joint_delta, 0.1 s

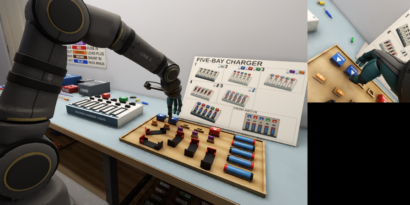R joints 9 15 -7 103 23 28 -32, 544 -87 870, 0 0 -100, 100 0 0, 38, tips 13 14 104, 18 64 105, 3 65 105. Torso joints 407. Base. Camera -40 -338 1130, 82 48 -32, 51 -86 3

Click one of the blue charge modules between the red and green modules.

R501501501502502496498501t500500500i500501500m500500500 B500500500
